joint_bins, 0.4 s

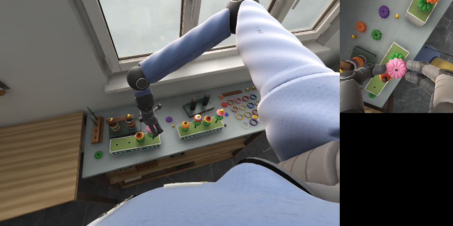R joints 91 22 -113 124 -70 -13 -15, 531 -18 939, 0 1 -100, -91 -42 -1, 44, tips 0 -35 159, 15 32 160, -15 32 160. Torso joints 849. Base. Head -15 55. Camera 127 -23 1653, 55 -15 -82, -26 -97 0

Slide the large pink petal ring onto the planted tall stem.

124 127 126 124 130 124 125 70 128 128 128 128 128 128 128 128 128 128 128 128 128 128 128
